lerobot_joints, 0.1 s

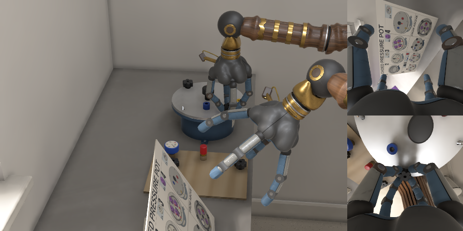R joints 13 -7 5 103 0 -96 165, 459 -370 130, -1 -1 -100, -100 5 1, 27, tips 0 -24 178, 26 0 179, 0 23 179, -26 0 178. L joints 77 48 -131 126 -2 -70 119, 556 149 291, 64 -9 -76, -54 -76 -36, 195, tips 0 110 179, 110 0 179, 0 -110 179, -110 0 179. Torso joints 630. Base. Camera 810 1204 1078, -9 -85 -52, -99 12 -2
{"right_j1.pos": 13.2, "right_j2.pos": -7.3, "right_j3.pos": 4.7, "right_j4.pos": 102.9, "right_j5.pos": -0.1, "right_j6.pos": -96.0, "right_j7.pos": 164.7, "right_grip.pos": 14, "right_thumb_x.pos": 0.0, "right_thumb_y.pos": -23.8, "right_thumb_z.pos": 178.3, "right_index_x.pos": 25.9, "right_index_y.pos": -0.4, "right_index_z.pos": 178.5, "right_middle_x.pos": -0.1, "right_middle_y.pos": 22.9, "right_middle_z.pos": 178.5, "right_ring_x.pos": -26.2, "right_ring_y.pos": 0.1, "right_ring_z.pos": 177.8, "left_j1.pos": 77.4, "left_j2.pos": 47.8, "left_j3.pos": -131.3, "left_j4.pos": 126.2, "left_j5.pos": -1.7, "left_j6.pos": -69.6, "left_j7.pos": 119.4, "left_grip.pos": 100, "left_thumb_x.pos": 0.0, "left_thumb_y.pos": 109.7, "left_thumb_z.pos": 178.8, "left_index_x.pos": 109.8, "left_index_y.pos": 0.0, "left_index_z.pos": 178.8, "left_middle_x.pos": 0.0, "left_middle_y.pos": -109.8, "left_middle_z.pos": 178.8, "left_ring_x.pos": -109.8, "left_ring_y.pos": 0.0, "left_ring_z.pos": 178.8, "t1.pos": 629.8, "forward.pos": 0.0, "left.pos": 0.0, "turn_left.pos": 0.0}

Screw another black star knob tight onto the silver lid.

{"right_j1.pos": 13.2, "right_j2.pos": -7.2, "right_j3.pos": 4.9, "right_j4.pos": 102.9, "right_j5.pos": 0.4, "right_j6.pos": -96.1, "right_j7.pos": 164.1, "right_grip.pos": 7, "right_thumb_x.pos": 0.0, "right_thumb_y.pos": -22.8, "right_thumb_z.pos": 178.3, "right_index_x.pos": 24.9, "right_index_y.pos": -0.4, "right_index_z.pos": 178.5, "right_middle_x.pos": -0.1, "right_middle_y.pos": 21.9, "right_middle_z.pos": 178.5, "right_ring_x.pos": -25.2, "right_ring_y.pos": 0.1, "right_ring_z.pos": 177.8, "left_j1.pos": 77.5, "left_j2.pos": 47.8, "left_j3.pos": -131.3, "left_j4.pos": 126.2, "left_j5.pos": -1.7, "left_j6.pos": -69.6, "left_j7.pos": 119.4, "left_grip.pos": 100, "left_thumb_x.pos": 0.0, "left_thumb_y.pos": 109.8, "left_thumb_z.pos": 178.8, "left_index_x.pos": 109.9, "left_index_y.pos": 0.0, "left_index_z.pos": 178.8, "left_middle_x.pos": 0.0, "left_middle_y.pos": -109.9, "left_middle_z.pos": 178.8, "left_ring_x.pos": -109.9, "left_ring_y.pos": 0.0, "left_ring_z.pos": 178.8, "t1.pos": 630.0, "forward.pos": 0.0, "left.pos": 0.1, "turn_left.pos": 0.0}
